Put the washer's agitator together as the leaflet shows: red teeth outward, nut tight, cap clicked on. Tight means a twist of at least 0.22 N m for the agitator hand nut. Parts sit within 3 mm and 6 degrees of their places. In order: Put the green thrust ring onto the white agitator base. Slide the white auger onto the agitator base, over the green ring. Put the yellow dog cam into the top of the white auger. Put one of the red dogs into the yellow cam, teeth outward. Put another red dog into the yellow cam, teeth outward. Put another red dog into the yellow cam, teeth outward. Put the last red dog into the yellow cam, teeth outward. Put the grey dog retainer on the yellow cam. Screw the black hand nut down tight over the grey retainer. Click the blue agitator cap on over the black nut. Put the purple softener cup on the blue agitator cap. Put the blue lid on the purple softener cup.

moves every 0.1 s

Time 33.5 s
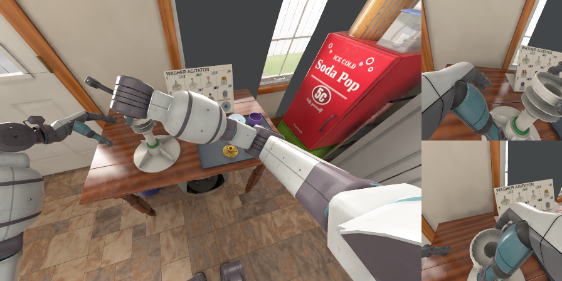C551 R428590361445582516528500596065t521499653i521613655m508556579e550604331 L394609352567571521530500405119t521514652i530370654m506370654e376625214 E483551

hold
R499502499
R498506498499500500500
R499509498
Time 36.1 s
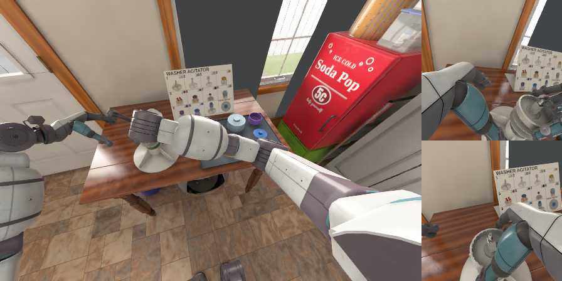C551 R427614360445582516528500596079t521490653i521625654m508554583e557613324 L394609352567571521530500405119t521514652i530370654m506370654e376625214 E483551

Rm500499509
Rm500500507
Ri500501500
hold
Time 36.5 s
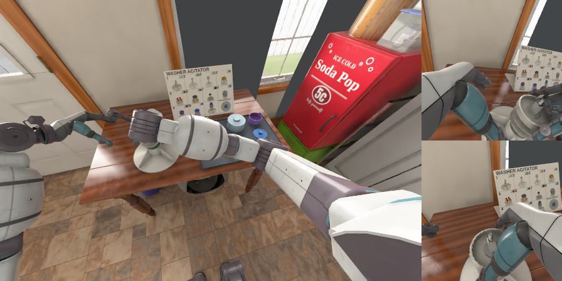C551 R427614360445582516528500596085t521486652i521629653m508554592e557613324 L394609352567571521530500405119t521514652i530370654m506370654e376625214 E483551

Rm500501501
R504495499
R509487497m500500501
R511483497
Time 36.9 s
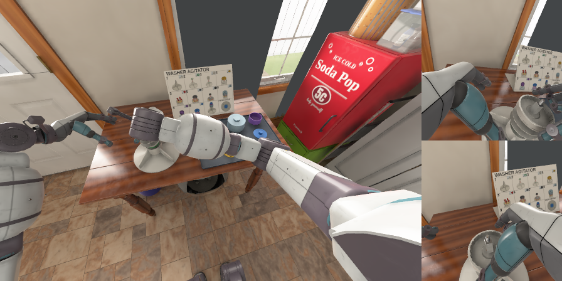C551 R430610359445582516528500596085t521486652i521630653m508554593e558613324 L394609352567571521530500405119t521514652i530370654m506370654e376625214 E483551

R511484497e506494505
R507490498e504494505
hold
hold
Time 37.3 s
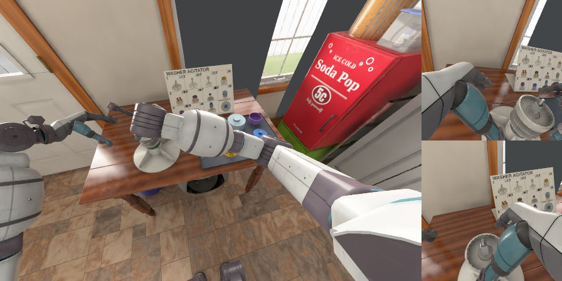C551 R432607358445582516528500596085t521486652i521630653m508554593e560611326 L394609352567571521530500405119t521514652i530370654m506370654e376625214 E483551

hold
R500499500
hold
hold
R501499500t500504501i500496501
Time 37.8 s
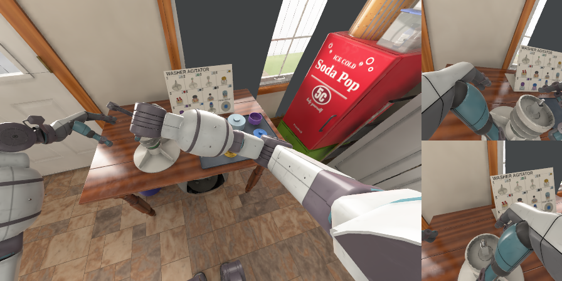C551 R432606358445582516528500596085t521487652i521629653m508554593e559611326 L394609352567571521530500405119t521514652i530370654m506370654e376625214 E483551

R508492499t500508501i500490502
R518486497t500511501i500488502
R532489496501500501500t500511501i500488501
R544498496501501502500t500511500i500489500e545502493
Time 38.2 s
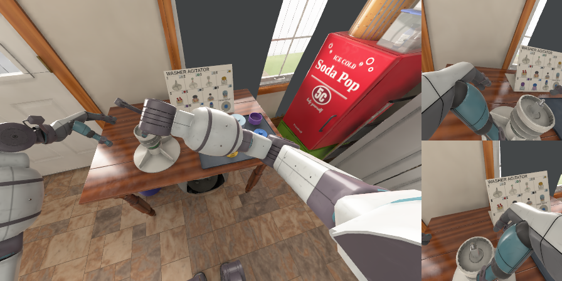C551 R442602357444581517528500596065t521499653i521614655m508554593e566611326 L394609352567571521530500405119t521514652i530370654m506370654e377625214 E483551

R551507497500501502500t500511500i500489500e556502488
R552511498500500502500t500511500i500490500e559502483
R551515498500500502500t500511500i500490500e561502479
R550516498500501502500t500511500i500490500e561499476
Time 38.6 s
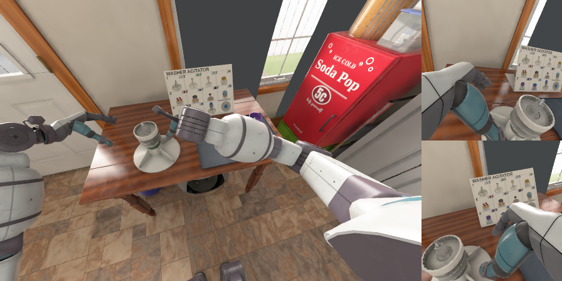C551 R464608356442579517529500596044t521513653i521601655m508554593e591612319 L394609352567571521530500405119t521514652i530370654m506370654e376625214 E483551

R550516498501501502500t500510500i500489500e562494474
R550517498501501502500t500509500i500495500e562490472
R551519499500501502500t500502500i500495500e562486469
R550519499500501502500t500502500e561481468
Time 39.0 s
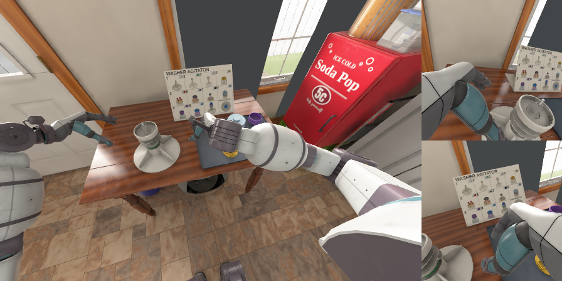C551 R486615356439577519530500595032t521522653i522593655m508554593e617608307 L394609352567571521530500405119t521514652i530370654m506370654e376625214 E483551

R550519499501501502500t500499500i500498500e559475467
R549520499501501502500t500506499i501493499m500500499e557470466
R549520499500500502500t500501500i500499500m500501500e554465466
R549521499500500502500t500502500i500498500m500501500e550461467
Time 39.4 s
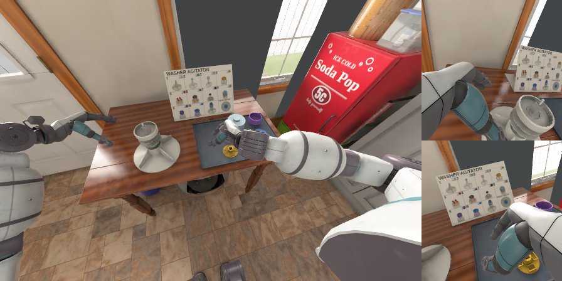C551 R504623356438576520531500595027t521525653i522588654m509554592e642595292 L394609352567571522530500405119t521514652i530370654m506370654e376625214 E483551

R549521500501501503500i500503500m500500501e545457469
R548522500e539455472
R548523500500501502500e533453476
R547524500500501502500e527454480
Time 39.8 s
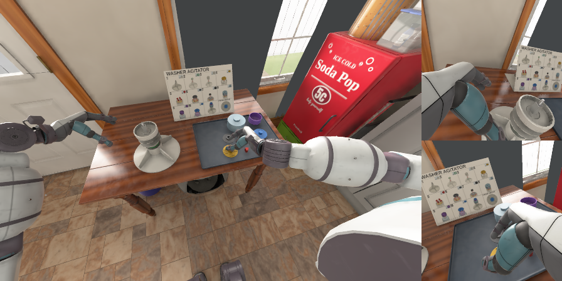C551 R527633356435573522532500595028t521524653i522591654m509554593e659576280 L394609352567571521530500405119t521514652i530370654m506370654e376625214 E483551

R544526501501501502500e520460484
R539527502501501502500
R526524503
R514520503500501501500
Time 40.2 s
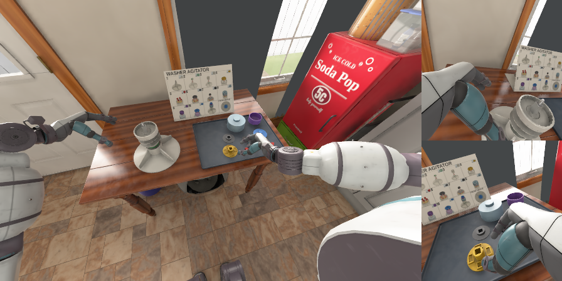C551 R541643357433571523532500595028t521524653i522591654m509554593e665563275 L394609352567571521530500405119t521514652i530370654m506370654e376625214 E483551

R505512502
hold
hold
hold
R491502503
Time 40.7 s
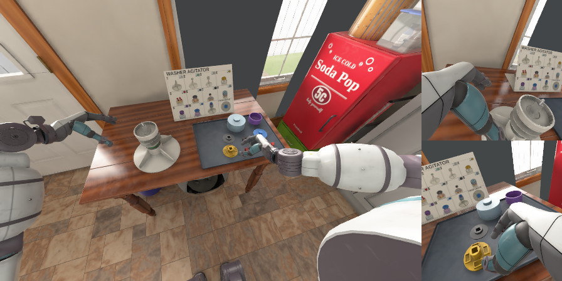C551 R542646357433571523533500594028t521524653i522591654m509554593e665564274 L394609352567571521530500405119t521514652i530370654m506370654e376625214 E483551

R482505506
R477508507
R477509507
R482509506
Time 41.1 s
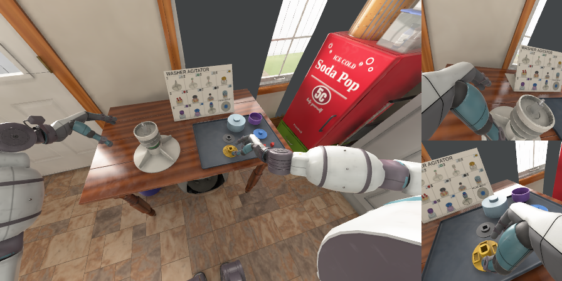C551 R533649360433571523533500594028t521524653i522591654m509554593e660577276 L394609352567571521530500405119t521514652i530370654m506370654e376625214 E483551

R487508504
R491508503
R493507502
R496505502
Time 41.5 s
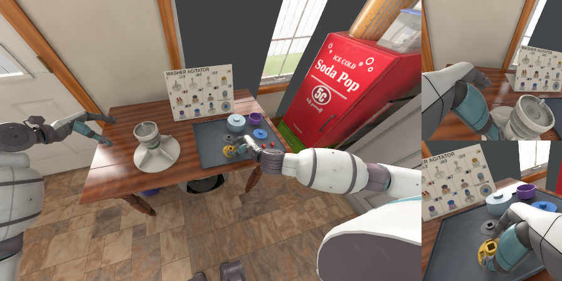C551 R529652361433571523533500594028t521524653i522591654m509554593e657585276 L394609352567571521530500405119t521514652i530370654m506370654e376625214 E483551

hold
hold
hold
Rt500504500i500497500
Rt500506500i500496500
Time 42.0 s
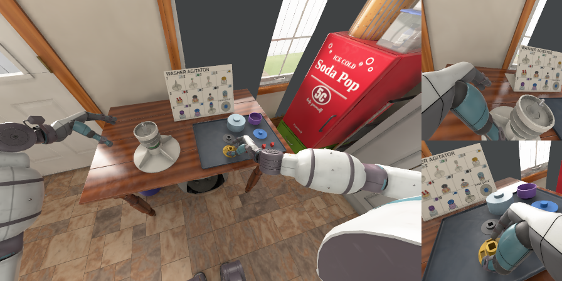C551 R528653362433571523533500594026t522526653i522590655m509554593e656586277 L394609352567571521530500405119t521514652i530370654m506370654e376625214 E483551

Ri500496500
Rt500504500i500496500
Rt500504500i500496500
Rt500504500i501496500
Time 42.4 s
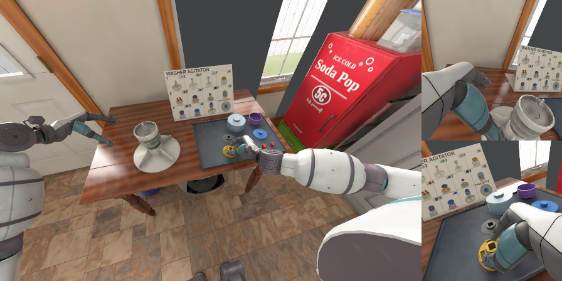C551 R528653362433571523533500594018t522532653i523585655m509554593e656586277 L394609352567571521530500405119t521514652i530370654m506370654e376625214 E483551

Rt500504500i501496500
Rt499504500i500496500
Rt500504500i500496500
Rt500505500i500496500
Rt500502499i500498499m500500499
Rt501505498i501495498m500500496
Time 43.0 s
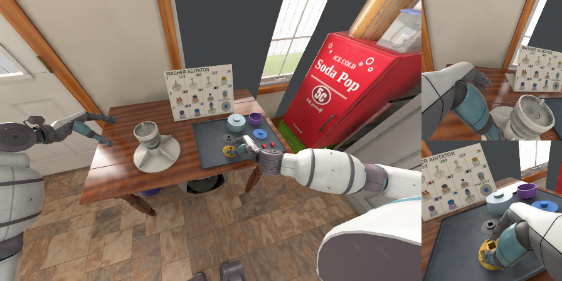C551 R528653362433571523533500594012t521536654i523581655m509554593e656585277 L394609352567571521530500405119t521514652i530370654m506370654e376625214 E483551

Rt501506498i501494498
Rm500500496
Rt500506499m500500496
Rm500500496
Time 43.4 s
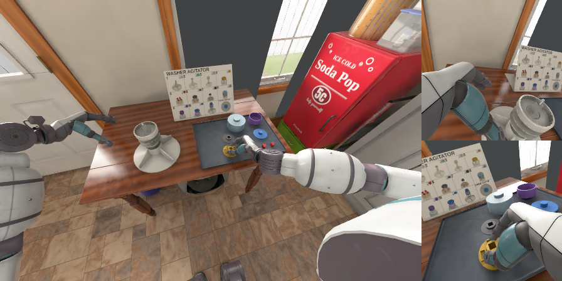C551 R528653362433571523533500594011t522536653i523581654m509554589e656586276 L394609352567571521530500405119t521514652i530370654m506370654e376625214 E483551

Rm500500496
R499495500
R497486500m500500496
R489477500e499495509
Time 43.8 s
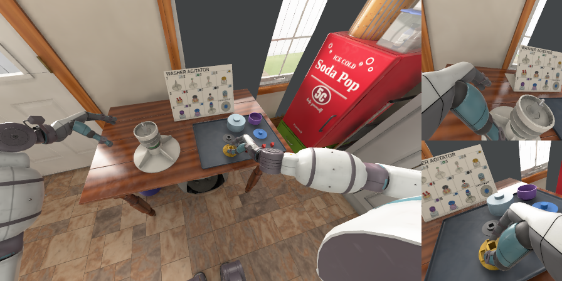C551 R528651362433571524533500594011t521537653i523581654m509555584e657585277 L394609352567571521530500405119t521514652i530370654m506370654e376625214 E483551

R477470499m500500496e492503514
R466467499e484515517
R459467500m500501498e477524520
R457469500
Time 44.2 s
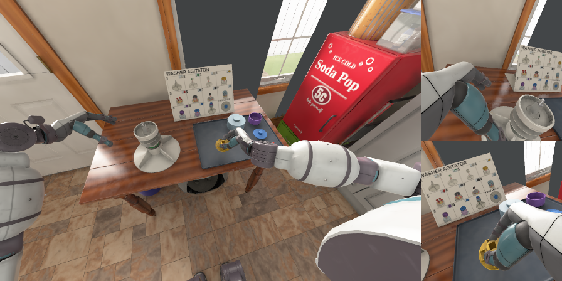C551 R517638361433571524534500594011t521537653i523581654m509555580e650590284 L394609352567571521530500405119t521514652i530370654m506370654e376625214 E483551

R455470500500499500500
R454471499e461530526
R454471499e457528529
R454471500e453526529
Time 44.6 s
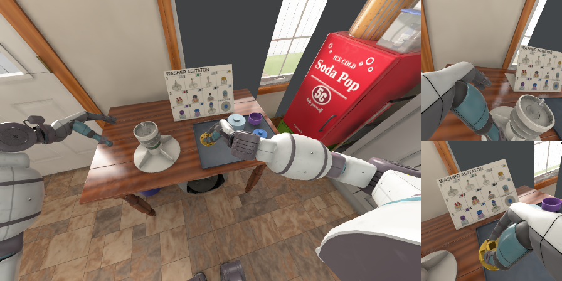C551 R496624361433571523533500594011t521537653i523581654m509556579e634603295 L394609352567571521530500405119t521514652i530370654m506370654e376625214 E483551

R454473500e450523529
R453473499e447520529
R453474499e445517529
R453473499e443513529
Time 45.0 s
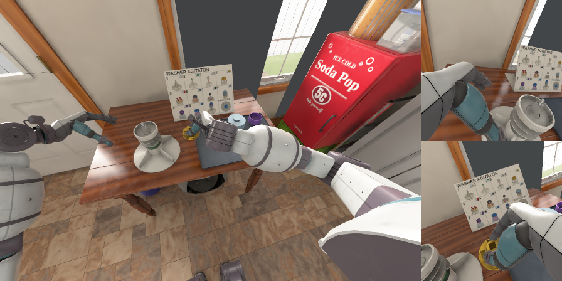C551 R476612360433571523533500594011t521537653i523581654m509556579e612611307 L394609352567571521530500405119t521514652i530370654m506370654e376625214 E483551

R453474499e442509527
R452475500e441505525
R452475500e441501523
R452476499e441498521
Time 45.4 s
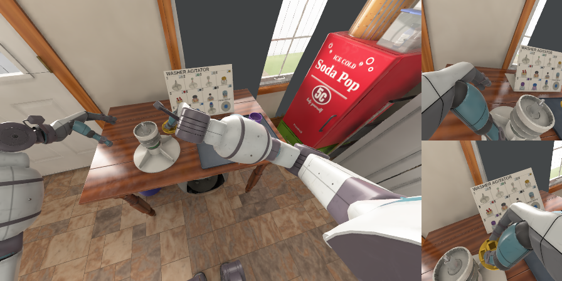C551 R455601360433571523533501594011t521537653i523581654m509556579e586614318 L394609352567571521530500405119t521514652i530370654m506370654e376625214 E483551

R451477499e442496519
R451481499e444494515
R453485499e448494511
R462492499e460496506
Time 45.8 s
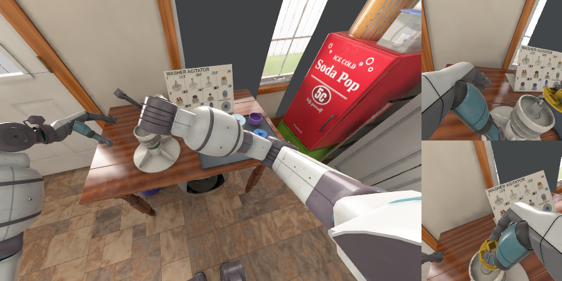C551 R434593359433571523533501594011t521537653i523581654m509556579e562612325 L394609352567571521530500405119t521514652i530370654m506370654e376625214 E483551

R475502499
R488506500
R496504500
hold
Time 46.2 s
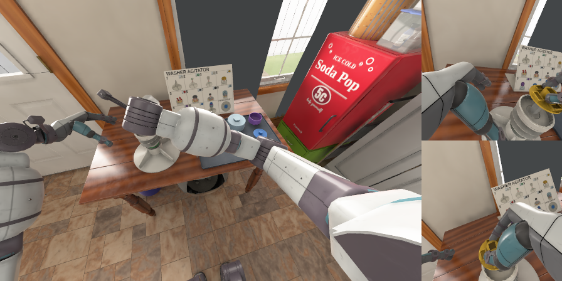C551 R427594359433571523533501594011t521537653i523581654m509556579e555612325 L394609352567571521530500405119t521514652i530370654m506370654e376625214 E483551

Rt502506498
hold
R501504500
R501511500499501499500
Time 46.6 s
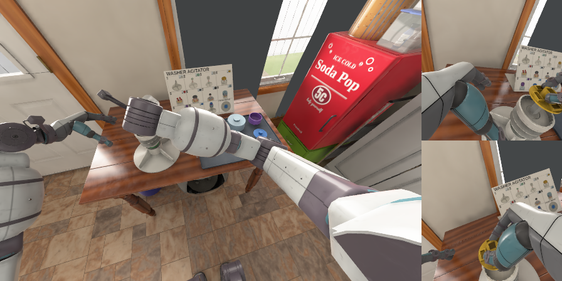C551 R427594359433571523533501594011t522537653i523581654m509556579e555612325 L394609352567571521530500405119t521514652i530370654m506370654e376625214 E483551

R501515500498501499500
R500514499e504504497
R500513500
R501512500
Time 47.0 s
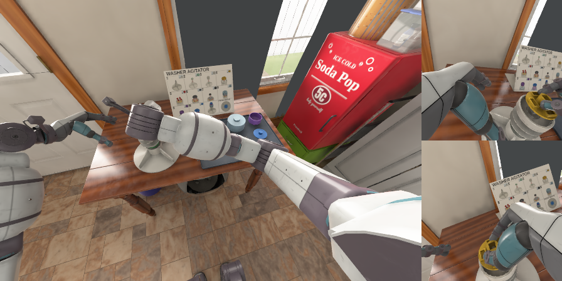C551 R427600359434572522534502594011t522537652i523581654m509556579e557614323 L394609352567571521530500405119t521514652i530370654m506370654e376625214 E483551

R501514500
R500519499
R500519499e506506495
R500515499e505503497
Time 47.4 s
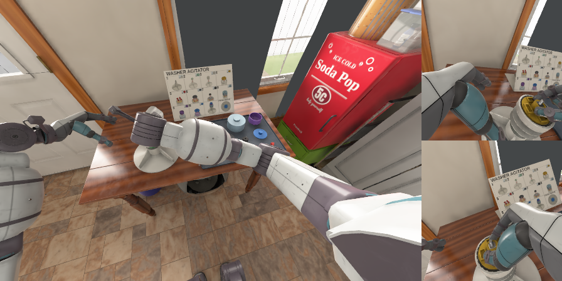C551 R427607359434572522534502594011t522537652i523581654m509556579e559617320 L394609352567571521530500405119t521514652i530370654m506370654e376625214 E483551

R500508500
R500503500t500505499
hold
hold
